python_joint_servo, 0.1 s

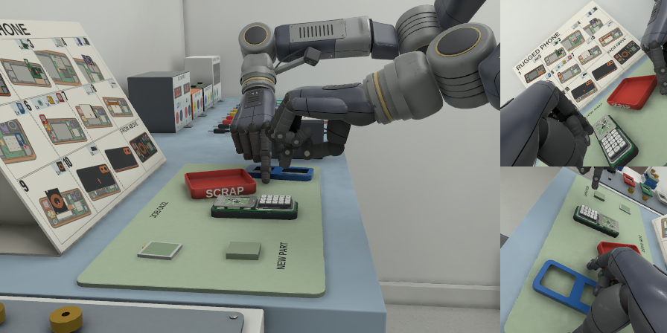R joints 49 47 -67 61 80 -90 -78, 460 -226 16, -21 2 -98, 9 100 0, 75, tips 15 -16 122, 15 105 124, 6 44 74, -10 40 66, -21 38 58. L joints -32 -10 -19 107 -54 -49 56, 413 -26 83, 49 -9 -86, -85 16 -50, 0, tips 21 -44 80, 17 -46 124, 6 -43 75, -10 -40 66, -22 -39 60. Torso joints 677. Base. Camera 334 584 243, 20 -94 -26, -98 -20 -2
right.servo_j([0.848, 0.816, -1.161, 1.064, 1.403, -1.564, -1.353])
right.gripper.move(0.075)
right.move_thumb(0.015, -0.016, 0.122)
right.move_index(0.015, 0.105, 0.124)
right.move_middle(0.006, 0.044, 0.074)
right.move_ring(-0.010, 0.040, 0.066)
right.move_little(-0.021, 0.038, 0.058)
left.servo_j([-0.553, -0.169, -0.330, 1.866, -0.940, -0.857, 0.985])
left.gripper.move(0.000)
left.move_thumb(0.021, -0.044, 0.080)
left.move_index(0.017, -0.046, 0.124)
left.move_middle(0.006, -0.043, 0.075)
left.move_ring(-0.010, -0.040, 0.066)
left.move_little(-0.022, -0.039, 0.060)
torso.move(0.677)
base.move(0.000, 0.000, 0.000)

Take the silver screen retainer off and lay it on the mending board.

right.servo_j([0.848, 0.817, -1.159, 1.065, 1.405, -1.567, -1.352])
right.gripper.move(0.070)
right.move_thumb(0.015, -0.008, 0.123)
right.move_index(0.015, 0.102, 0.124)
right.move_middle(0.006, 0.043, 0.074)
right.move_little(-0.021, 0.039, 0.060)
left.servo_j([-0.553, -0.169, -0.330, 1.864, -0.940, -0.857, 0.987])
left.move_thumb(0.021, -0.044, 0.081)
left.move_index(0.017, -0.047, 0.124)
left.move_middle(0.006, -0.044, 0.075)
